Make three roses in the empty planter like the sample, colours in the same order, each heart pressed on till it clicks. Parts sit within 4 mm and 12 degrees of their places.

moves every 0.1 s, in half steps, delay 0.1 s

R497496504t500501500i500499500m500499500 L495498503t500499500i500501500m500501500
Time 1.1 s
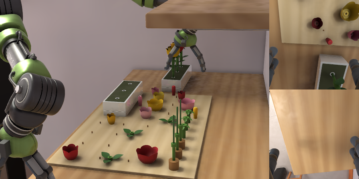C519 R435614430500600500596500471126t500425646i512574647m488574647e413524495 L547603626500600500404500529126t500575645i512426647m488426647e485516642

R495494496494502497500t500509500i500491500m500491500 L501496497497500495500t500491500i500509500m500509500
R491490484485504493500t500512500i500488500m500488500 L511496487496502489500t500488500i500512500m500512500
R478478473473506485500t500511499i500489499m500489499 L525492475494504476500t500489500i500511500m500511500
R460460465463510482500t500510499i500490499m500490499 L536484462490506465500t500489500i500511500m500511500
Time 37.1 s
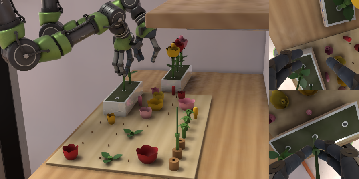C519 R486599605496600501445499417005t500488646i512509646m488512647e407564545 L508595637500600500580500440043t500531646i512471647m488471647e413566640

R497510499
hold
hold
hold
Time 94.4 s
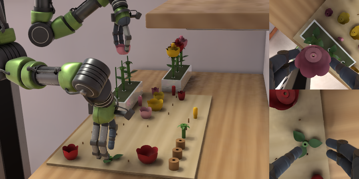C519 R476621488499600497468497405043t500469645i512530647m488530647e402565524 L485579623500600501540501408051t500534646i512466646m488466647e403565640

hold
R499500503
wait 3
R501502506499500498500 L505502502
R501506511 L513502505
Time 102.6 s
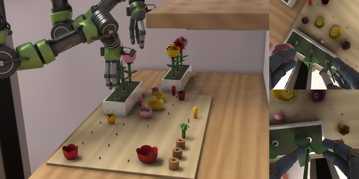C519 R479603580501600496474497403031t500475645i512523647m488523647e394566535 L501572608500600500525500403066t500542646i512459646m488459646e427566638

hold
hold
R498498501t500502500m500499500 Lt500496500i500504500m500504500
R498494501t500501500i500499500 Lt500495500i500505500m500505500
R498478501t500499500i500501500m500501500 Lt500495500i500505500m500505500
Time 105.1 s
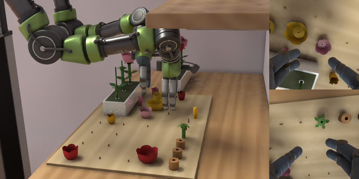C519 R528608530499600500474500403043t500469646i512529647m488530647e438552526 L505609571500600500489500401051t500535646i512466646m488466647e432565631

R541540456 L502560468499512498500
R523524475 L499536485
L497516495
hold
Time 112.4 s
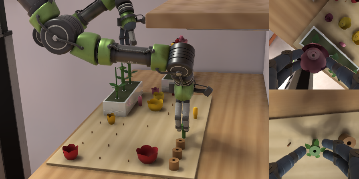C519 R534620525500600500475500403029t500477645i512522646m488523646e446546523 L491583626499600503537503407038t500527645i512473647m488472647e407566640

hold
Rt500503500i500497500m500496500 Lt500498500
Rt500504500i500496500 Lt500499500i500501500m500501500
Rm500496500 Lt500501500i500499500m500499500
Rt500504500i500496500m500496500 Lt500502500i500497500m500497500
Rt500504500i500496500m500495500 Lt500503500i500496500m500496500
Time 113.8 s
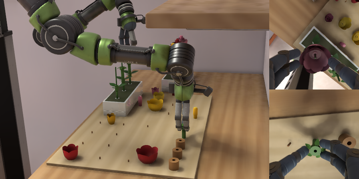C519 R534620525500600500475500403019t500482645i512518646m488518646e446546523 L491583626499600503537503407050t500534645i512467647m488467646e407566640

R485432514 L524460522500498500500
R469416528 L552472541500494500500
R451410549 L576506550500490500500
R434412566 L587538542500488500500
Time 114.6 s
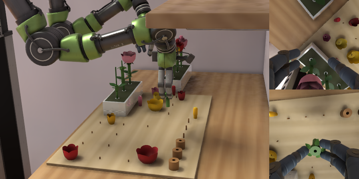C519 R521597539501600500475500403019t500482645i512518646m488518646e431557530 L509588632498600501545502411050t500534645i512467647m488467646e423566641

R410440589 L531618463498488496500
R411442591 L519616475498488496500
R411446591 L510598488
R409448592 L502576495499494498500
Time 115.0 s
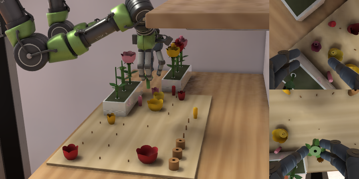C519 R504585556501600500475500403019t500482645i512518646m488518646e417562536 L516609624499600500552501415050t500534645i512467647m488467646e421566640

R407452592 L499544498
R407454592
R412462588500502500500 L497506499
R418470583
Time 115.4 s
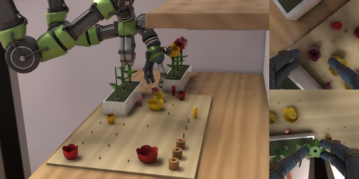C519 R490578570501600500475500403019t500482645i512518646m488518646e411564538 L516617624499600500554501416050t500534645i512467647m488467646e421566640

R433488567
R449500550
R469506528
hold
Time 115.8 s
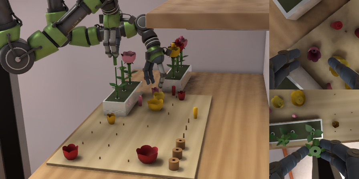C519 R478575584501600500474500403019t500482645i512518646m488518646e404565540 L516617624499600500554500416050t500534645i512467647m488467646e421566640

R495500503
hold
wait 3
R496500497 L497498499
hold
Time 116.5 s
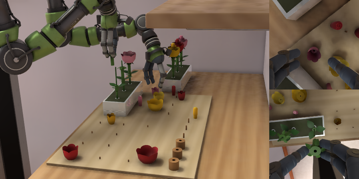C519 R477575585501600500474500403019t500482645i512518646m488518646e404565539 L516617624499600500554500416050t500534645i512467647m488467646e421566640

hold
hold
R508502498502500504500 L497506499501500497500t500496500i500504500m500504500
R519502497503500505500 L497514499t500495500i500505500m500505500
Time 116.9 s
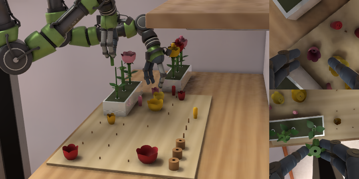C519 R477575584501600500474500403019t500482645i512518646m488518646e404565539 L516617624499600500554500416050t500534645i512467647m488467646e421566640

R519504497503500505500 L496524497t500495500i500505500m500505500
R512506496 L497530499t500499500i500501500m500501500
R502508499 L497528499t500497500i500503500m500503500
R497510499 L497520499t500498500
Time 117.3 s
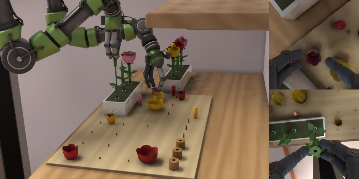C519 R480576584498600501474501403019t500482645i512518646m488518646e406564540 L516622624500600500554500416041t500530645i512471647m488471647e420566640

R496514500 Lt500497500
R497520499 Lt500499500i500501500m500500501
R497532499 Lm500501500
R497542499
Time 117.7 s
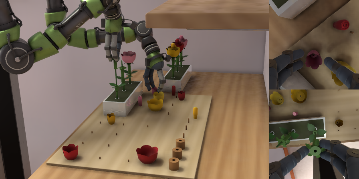C519 R479579584498600501474501403019t500482645i512518646m488518646e405565540 L516624624500600500554500416037t500527645i512474646m488473647e420566640

R497552499 Lm500501500
R497556499
R497552499
R497544499
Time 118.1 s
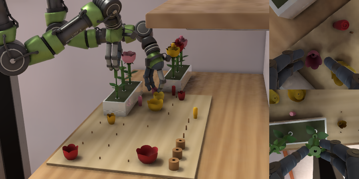C519 R480589584498600501474501403019t500482645i512518646m488518646e401565538 L516624624500600500554500416036t500527645i512474646m488474647e420566640

R497534499
R497524499
hold
hold
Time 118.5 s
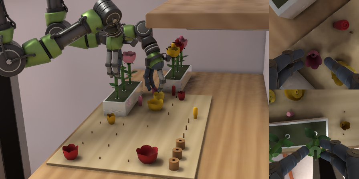C519 R479594584498600501474501403019t500482645i512518646m488518646e400566537 L516624624500600501554500416036t500527645i512474646m488474647e420566640

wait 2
Rt500501500i500499500m500499500 Lt500495500i500505500m500506500
Rt500499500i500499500m500499500
Rt500499500i500502500m500502500 Lt500495500i500505500m500506500
Rt500497500i500503500m500503500 Lt500495500i500505500m500506500
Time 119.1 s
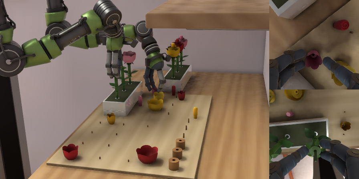C519 R479594584498600501474501403020t500481645i512518646m488518647e399566537 L516624624500600501554500416029t500524645i512477647m488478647e420566640

Rt500496500i500505500m500505500 Lt500495500i500505500m500506500
Rt500492500i500509500m500509500 Lt500501500i500505500m500501499
Rt500485500i500519500m500518500 Lt500498499i500501500m500503499
Rt500482500i500525499m500524499 Lt500495498i500501499m500504498
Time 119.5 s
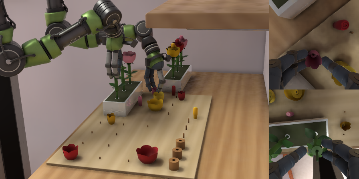C519 R479594584498600501474501403030t500476646i512523646m488523647e399566537 L516624624500600501554500416024t500521646i512481647m488481647e420566640

Rt500486500i500515500m500515500
Ri500505500m500506500
Rm500499500 Lt500496499i500502499m500504499
Ri500498500
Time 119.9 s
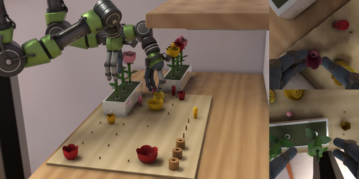C519 R479594584498600501474501403067t500459646i512543646m488543647e399566537 L516624624500600501554500416023t500521645i512480646m488481647e420566640

R497490499 L498490501500498500500
R497472499 L498472501
R498446496 L496446500500496500500
R502422490 L496420500500492500500
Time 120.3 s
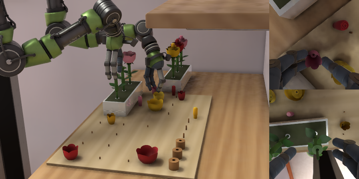C519 R479593584498600501474501403066t500458646i512541646m488541646e400566537 L516622624500600500554500416023t500521645i512480646m488481647e420566640

R507424465 L493398499500486500500
R517452427 L490382498500482500500
R524488395 L484374499500478500500
R528514379 L479372497500476500500
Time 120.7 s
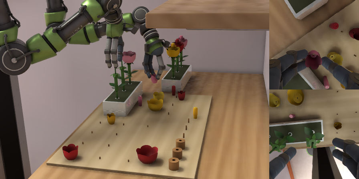C519 R481581579498600501474501403066t500458646i512541646m488541646e404565538 L515607624501600500560500420023t500521645i512480646m488481647e420566640

R528528377 L470374499500474500500
R528536377497500499500 L462378499500474500500
R529540379 L446386500498474501500
R528542381 L428396500498476501500
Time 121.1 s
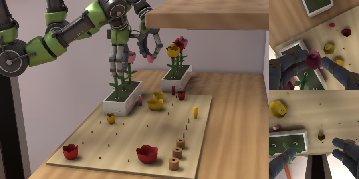C519 R486585558498600502474501403066t500458646i512541646m488541646e404565535 L511585624501600500571500430023t500521645i512480646m488481647e420566640

R528544381499500498500 L413424500499478503500
R528546381 L403462499501480502500
R528548381 L412500499501484502500
R527550382 L435526499500488500500
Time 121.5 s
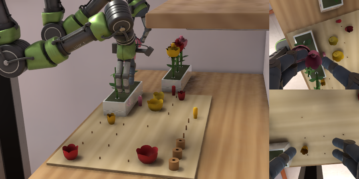C519 R492593538498600502474501403066t500458646i512541646m488541646e407565531 L498571624501600500580499440023t500521645i512480646m488481647e414566640

R528550384496500497500 L462532501
R530552385
R530552385 L494510501
R528554386 L498502501501500502500
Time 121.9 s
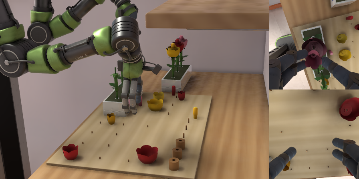C519 R497601517499600501474501403066t500458646i512541646m488541646e412563526 L490575624501600500583499444023t500521645i512480646m488481647e402565642

R526554389
R525552396
R521548412
R517540431
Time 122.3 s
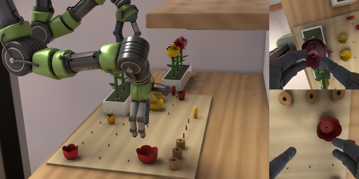C519 R502611498499600501474501403066t500458646i512541646m488541646e420560518 L490576624500600500583500444023t500521645i512480646m488481647e402565642

R509530455
hold
hold
R498500501
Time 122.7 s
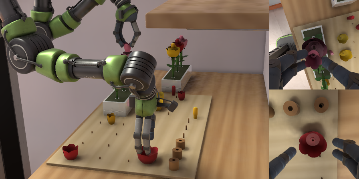C519 R504617488499600501474500403066t500458646i512541646m488541646e425557513 L490576624500600500583500444023t500521645i512480646m488481647e402565642

R498498501
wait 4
R499498503
hold
hold
hold
L502512504
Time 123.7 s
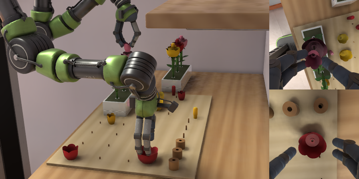C519 R505617488500600500474500403066t500458646i512541646m488541646e425557513 L490576624500600500583500444023t500521645i512480646m488481647e402565642

L503524505
L503526505501500502500
L502518504
L499512503
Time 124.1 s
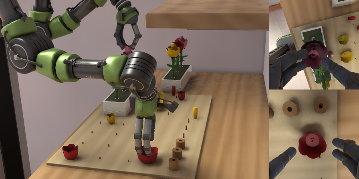C519 R505617488500600500474500403066t500458646i512541646m488541646e425557513 L490579624500600500583501444023t500521645i512480646m488481647e401565642

L499510503
L497510504
L498510505
L499510507
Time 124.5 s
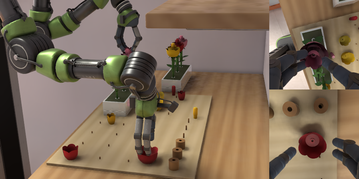C519 R505617488500600500474500403066t500458646i512541646m488541646e425557513 L490581625499600501583501444023t500521645i512480646m488481647e400565642

L499508507
L500506504
L499502503
hold
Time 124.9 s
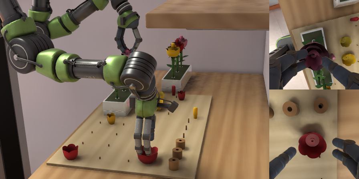C519 R505617488500600500474500403066t500458646i512541646m488541646e425557513 L491582625499600501583501444023t500521645i512480646m488481647e399565642

hold
Lt500498500i500501500m500502500
L498498501t500499500i500501500m500501500
L498496501t500502500i500498500m500498500
L498492501t500503500i500497500m500497500
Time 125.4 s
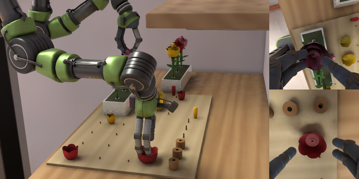C519 R505617488500600500474500403066t500458646i512541646m488541646e425557513 L491582625499600501583501444024t500521645i512480646m488480647e400565642

L498478501t500504500i500496500m500496500
L498462501499502498500t500504500i500495500m500494500
L504444494499514498500t500503500
L513436487500528500500t500502500
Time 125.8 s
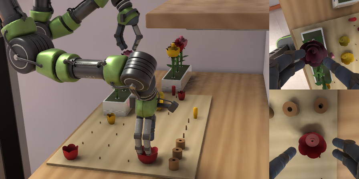C519 R505617488500600500474500403066t500458646i512541646m488541646e425557513 L491578625499600500583501444033t500526646i512475646m488475647e401565642

L533456477500540500500
L549486469500544500500t500501500
L555518466500546500500
L551534468500548500500
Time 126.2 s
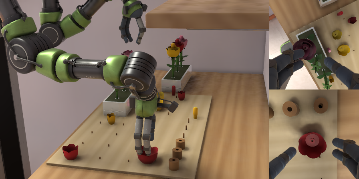C519 R505617488500600500474500403066t500458646i512541646m488541646e425557513 L498573620500600501566501425037t500527646i512474646m488473647e416566640

L540542469500548500500
L529546468499548498500
L519550466499548498500
L510552466497548499500
